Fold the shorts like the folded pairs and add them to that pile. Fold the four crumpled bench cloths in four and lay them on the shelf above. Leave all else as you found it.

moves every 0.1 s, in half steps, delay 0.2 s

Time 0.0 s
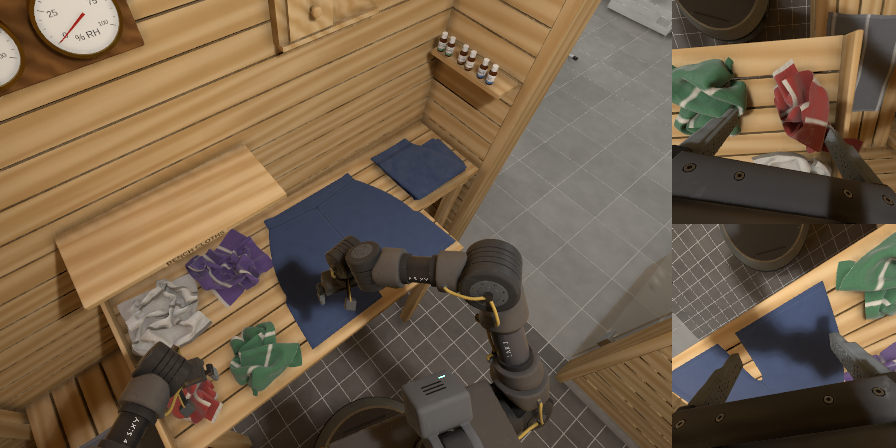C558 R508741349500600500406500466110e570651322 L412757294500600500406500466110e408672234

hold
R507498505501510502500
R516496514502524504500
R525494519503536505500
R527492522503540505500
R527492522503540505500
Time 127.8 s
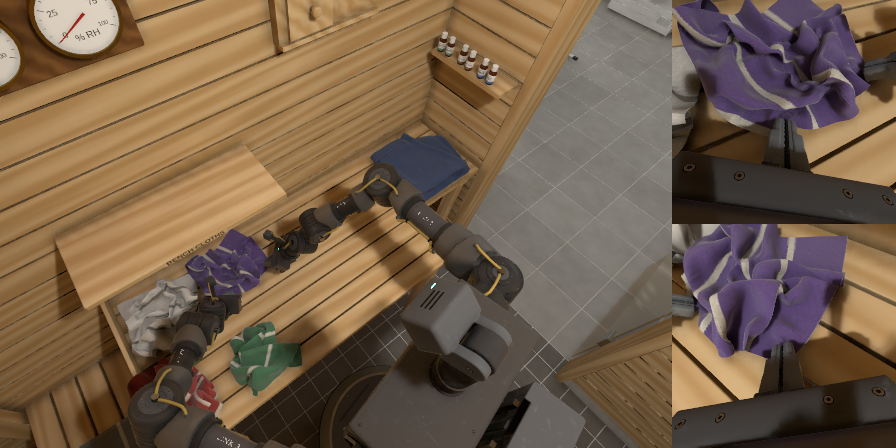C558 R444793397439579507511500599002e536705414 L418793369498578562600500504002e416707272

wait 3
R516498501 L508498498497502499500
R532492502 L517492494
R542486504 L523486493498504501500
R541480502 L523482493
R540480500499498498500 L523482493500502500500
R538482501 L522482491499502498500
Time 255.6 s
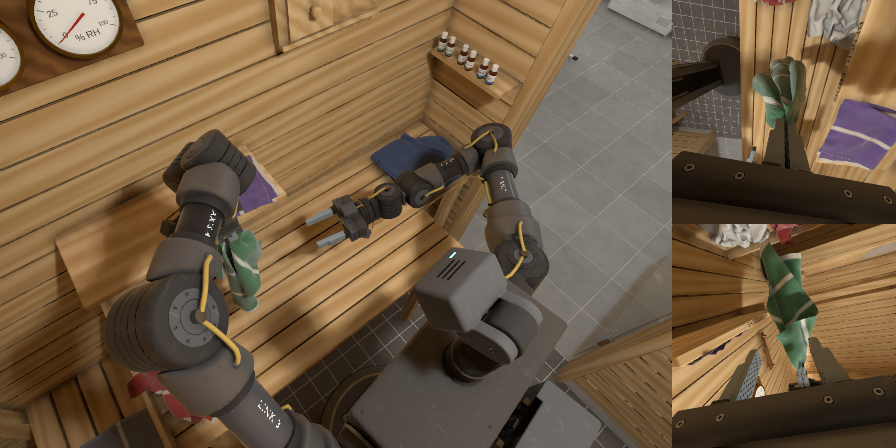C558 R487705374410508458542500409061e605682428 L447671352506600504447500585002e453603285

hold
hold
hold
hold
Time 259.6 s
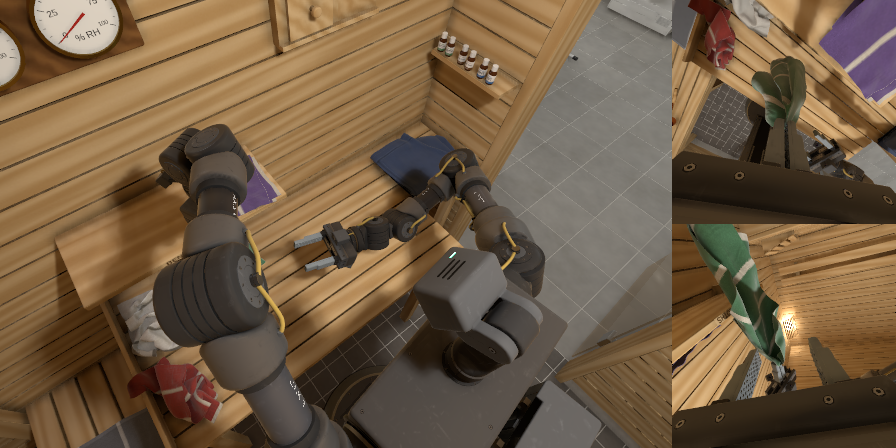C558 R480706359411483458542500409061e591702425 L444671356506600497550500587002e465601293

hold
hold
hold
hold
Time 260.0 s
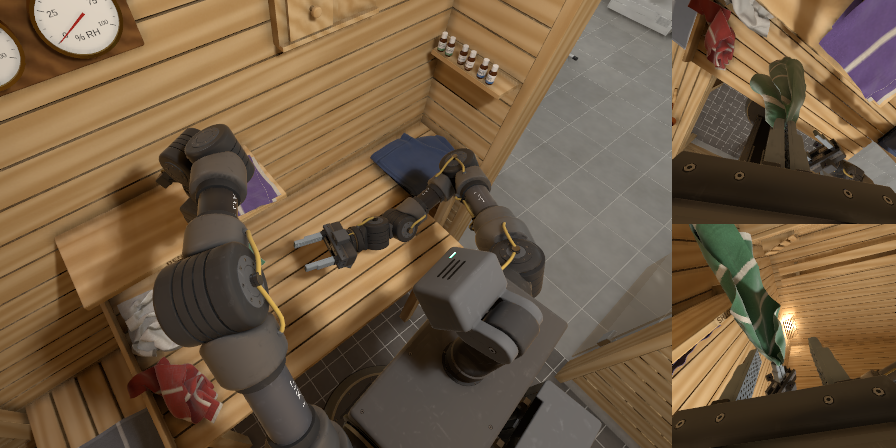C558 R480706359411483458542500409061e591702425 L444671356506600497550500587002e465601293

hold
hold
hold
hold
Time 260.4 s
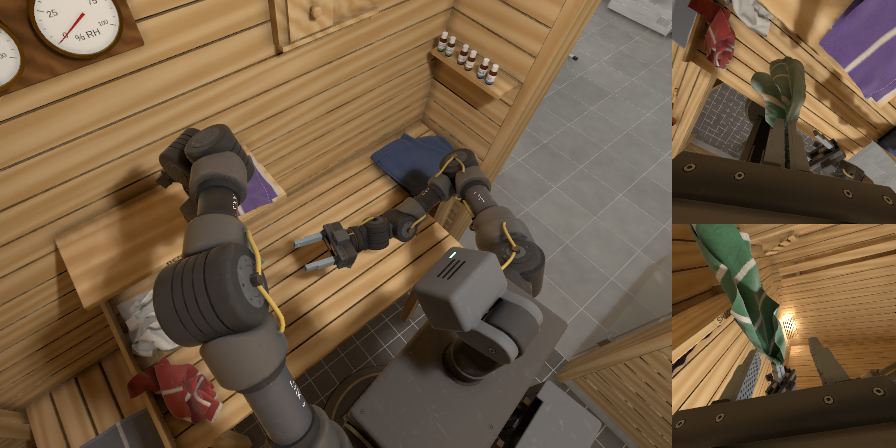C558 R480706359411483458542500409061e591702425 L444671356506600497550500587002e465601293

hold
R479494499
R459488498
R446484496
R445484494500500500495
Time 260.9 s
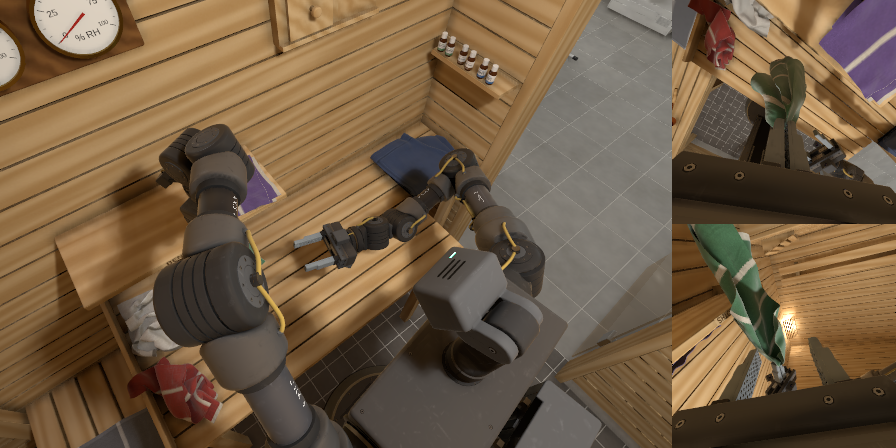C558 R479706359411483458542500409061e590702425 L444671356506600497550500587002e465601293

R447484488
R449486483500500500485
R450486480e445494492
R450488480500502500490e444494490
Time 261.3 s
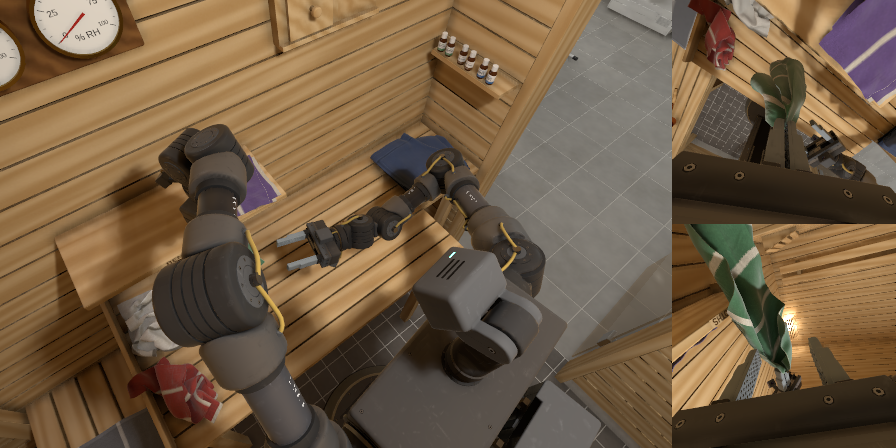C558 R468703358411482458542500409057e579701424 L444671356506600496550500587002e465601293

R453490477
R456492475
R471494483
hold
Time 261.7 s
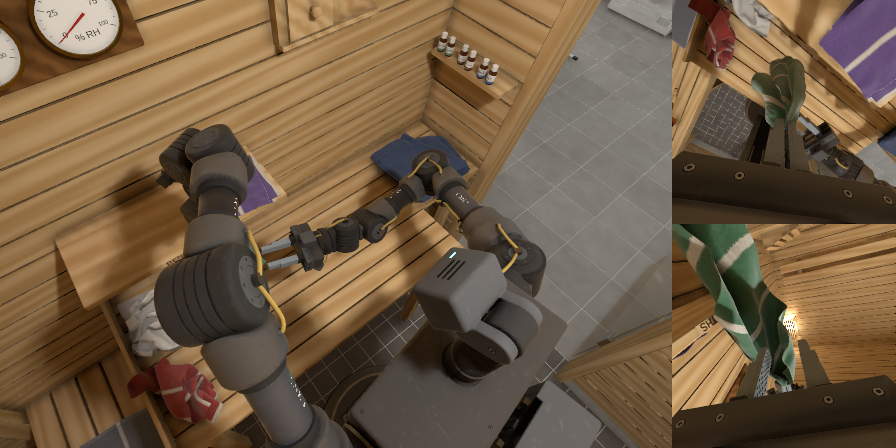C558 R459701354411482459542500409035e568701422 L444671356506600497550500587002e466601293

R500500500
R502500499500500500493
R500500500
hold
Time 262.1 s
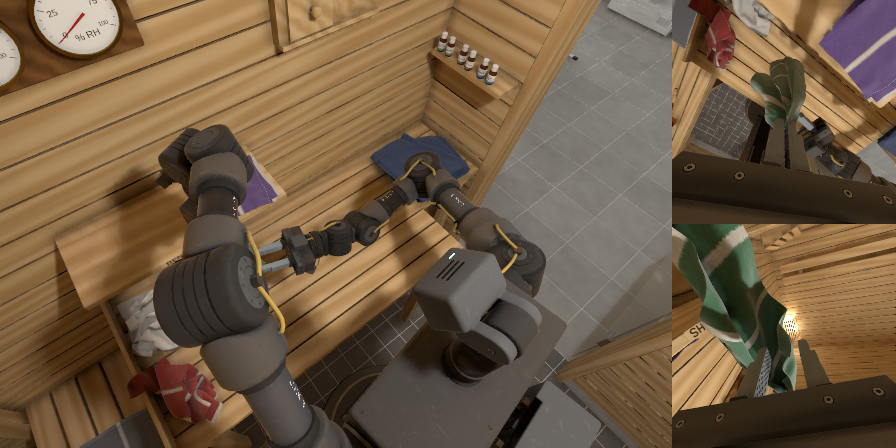C558 R455700352411482459542500409035e564701420 L444671356506600497550500587002e466601293

hold
R500500500500500500493
hold
R502500499500500500493
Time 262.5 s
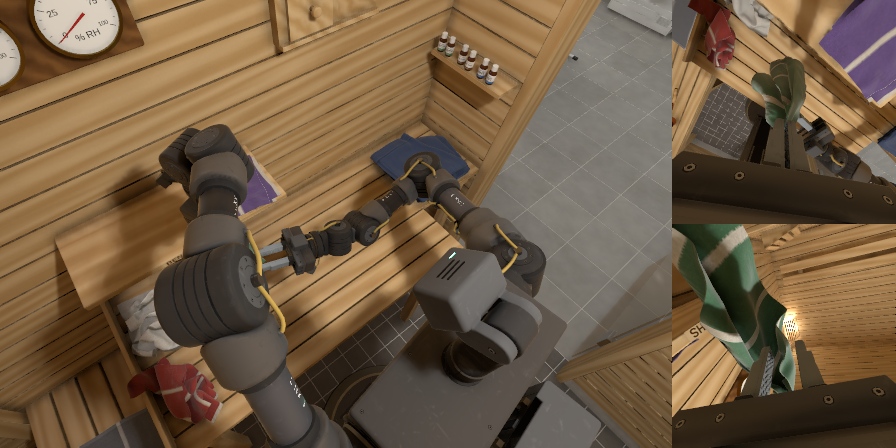C558 R455700352411482459542500409028e564701420 L444671356506600497550500587002e466601293

hold
R500500500500500500494
hold
R500498500
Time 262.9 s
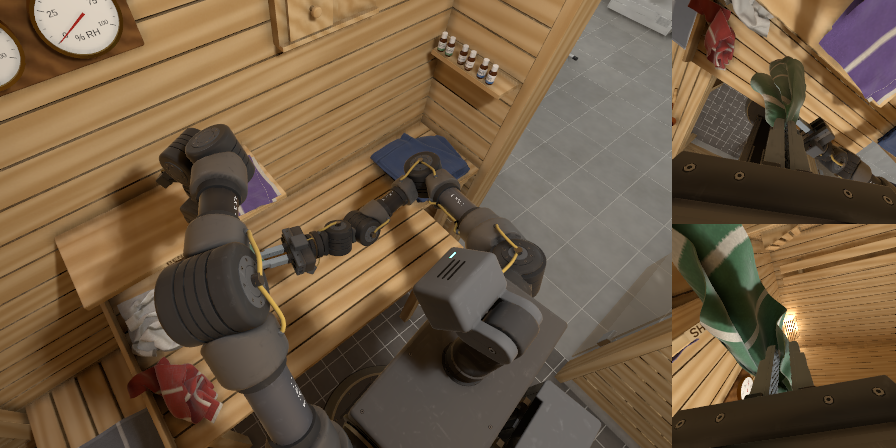C558 R455700352411482459542500409014e564701420 L444671356506600497550500587002e466601293

hold
R502498499500500500495
hold
R500500500
